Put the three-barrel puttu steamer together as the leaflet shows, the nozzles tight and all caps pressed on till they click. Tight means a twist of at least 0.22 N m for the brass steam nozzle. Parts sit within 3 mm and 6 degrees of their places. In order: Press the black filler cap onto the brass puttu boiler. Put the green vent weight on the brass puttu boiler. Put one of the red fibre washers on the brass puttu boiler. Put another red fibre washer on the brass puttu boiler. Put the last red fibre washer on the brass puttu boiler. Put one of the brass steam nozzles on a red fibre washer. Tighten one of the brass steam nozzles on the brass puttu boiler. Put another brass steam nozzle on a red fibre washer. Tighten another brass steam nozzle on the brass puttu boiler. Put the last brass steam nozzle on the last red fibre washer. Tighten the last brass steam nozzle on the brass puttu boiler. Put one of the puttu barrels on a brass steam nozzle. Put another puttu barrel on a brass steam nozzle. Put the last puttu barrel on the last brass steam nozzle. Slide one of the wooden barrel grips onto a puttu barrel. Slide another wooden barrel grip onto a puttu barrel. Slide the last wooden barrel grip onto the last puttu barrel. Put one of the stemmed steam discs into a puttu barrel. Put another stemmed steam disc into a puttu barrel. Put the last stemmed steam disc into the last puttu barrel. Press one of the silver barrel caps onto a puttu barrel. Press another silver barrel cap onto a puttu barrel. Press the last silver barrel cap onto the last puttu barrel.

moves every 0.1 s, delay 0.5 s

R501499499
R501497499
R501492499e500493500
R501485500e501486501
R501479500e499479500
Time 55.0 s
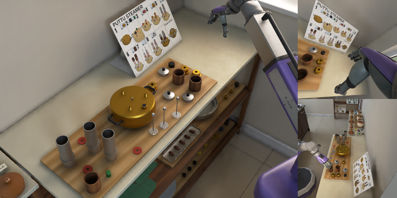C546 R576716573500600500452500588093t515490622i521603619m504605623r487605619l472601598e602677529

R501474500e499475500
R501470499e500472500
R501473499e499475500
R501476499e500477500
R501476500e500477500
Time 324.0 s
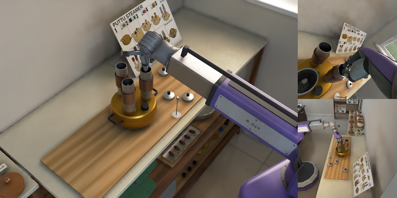C546 R496722511501600503493497600004t515538622i524556622m506558624r492530573l482531565e521677466

Rt500501500m500499500r500501500l500500501
R501498500t500501500m500500501r500500498l501500499
R502497500t500499500i500501500m500501500r500500498
R502496500
R501496500t500499500i500502501m500501500
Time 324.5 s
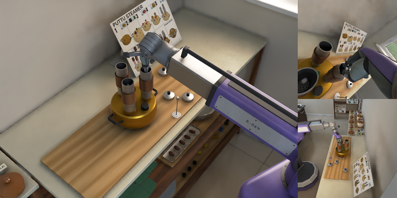C546 R496722511501600503493497600005t515537622i524556621m506557624r491530573l482531565e521677466

R501495500t500498500i500504501m500503500r500500501l500500501
Rt500496500i500506501m500505499r500501503l500501502
R502497499t500497500i500504501
Rm500502499r499501503l500501502
Rt501500500r499500503l500501504
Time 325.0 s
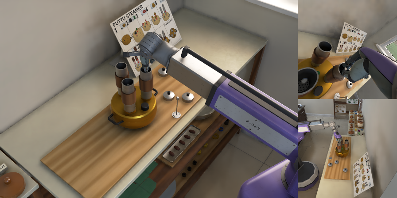C546 R496721511501600503493497600007t515535622i524557622m506558624r492530572l482531565e521676466

R501499500
R502498500t500499500i500501500m500501500r500500501l500500503
R503495500t500499500i500502500
R507492498
R519493495
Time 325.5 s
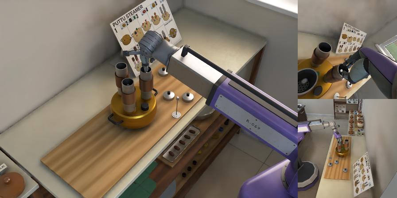C546 R496720511501600503493497600015t515532622i524562623m506563623r491531577l482532568e521675466

R533496492
R546502490499500500500
R552508489
R551518489498500500500
R545528489
R536536492
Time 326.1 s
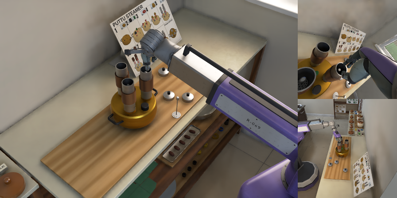C546 R500718510501600503493497600017t515531622i524564623m506564623r491531578l482532570e527674465

R526541494499500500500
R517542497
R510539498
R505533499
R503528499
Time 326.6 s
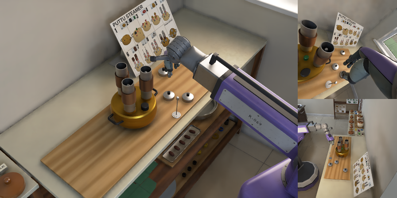C546 R521725505500600501493499600018t515531622i524564623m506564623r491531578l482532570e545680460

R502521499
R502515499
R502509500
R502505500
hold
